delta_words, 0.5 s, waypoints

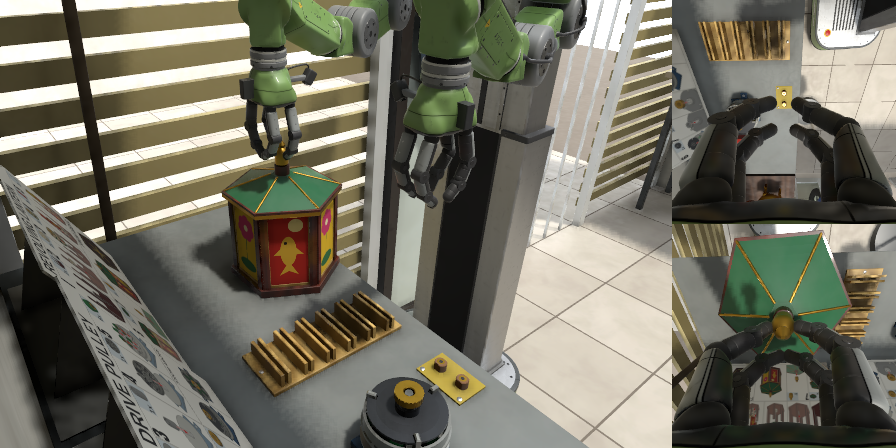R -108 351 872, 0 100 0, 60 0 -80, 20, tips 18 -19 146, 18 18 147, -18 6 142, -18 -6 142. L 137 318 653, 0 100 0, 82 0 57, 15, tips 18 15 146, 18 -16 146, -18 -15 147, -18 15 146. Base. Camera 610, 1 50 87, 100 -1 0

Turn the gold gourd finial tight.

R left 1 down 1 away 20 cw 66 close 15t500516494i500477490m500491495r500509495 L right 0 close 1t500499500i500500500m500500500r500500500 B500500500
